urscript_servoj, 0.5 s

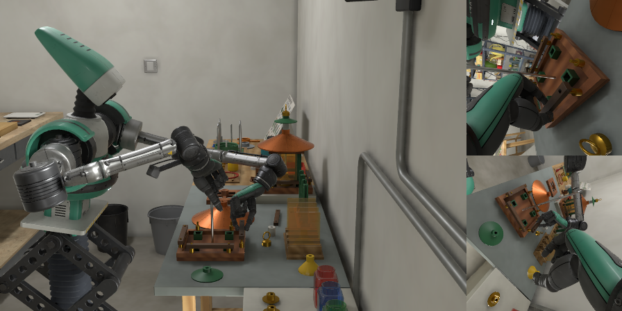R joints 100 85 -79 109 125 -69 -86, 471 -296 241, 46 5 -89, -13 99 -1, 19, tips 15 23 125, 15 71 125, 6 44 74, -10 40 66, -21 39 59. L joints 81 4 -67 37 107 -108 -152, 524 -11 71, -2 -51 -86, 100 3 -4, 4, tips 15 -34 125, 16 -61 125, 7 -44 67, -10 -41 59, -22 -40 54. Torso joints 226. Base. Camera 573 -1692 700, -4 97 -23, 100 4 -1
servoj([1.7481, 1.4918, -1.3733, 1.8976, 2.1739, -1.2095, -1.4976]) # right
rq_move(204) # right
set_thumb([0.015, 0.023, 0.125]) # right
set_index([0.015, 0.071, 0.125]) # right
set_middle([0.006, 0.044, 0.074]) # right
set_ring([-0.010, 0.040, 0.066]) # right
set_little([-0.021, 0.039, 0.059]) # right
servoj([1.4096, 0.0754, -1.1607, 0.6475, 1.8685, -1.8899, -2.6457]) # left
rq_move(245) # left
set_thumb([0.015, -0.034, 0.125]) # left
set_index([0.016, -0.061, 0.125]) # left
set_middle([0.007, -0.044, 0.067]) # left
set_ring([-0.010, -0.041, 0.059]) # left
set_little([-0.022, -0.040, 0.054]) # left
set_torso([0.226])
set_base([0.000, 0.000, 0.0000])

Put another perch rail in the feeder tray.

rq_move(203) # right
set_index([0.015, 0.070, 0.125]) # right
servoj([1.4019, 0.0663, -1.1641, 0.6257, 1.8577, -1.8834, -2.6655]) # left
rq_move(254) # left
set_thumb([0.016, -0.038, 0.124]) # left
set_index([0.016, -0.057, 0.124]) # left
set_middle([0.007, -0.044, 0.066]) # left
set_little([-0.021, -0.040, 0.053]) # left
set_base([0.000, 0.000, 0.0001])
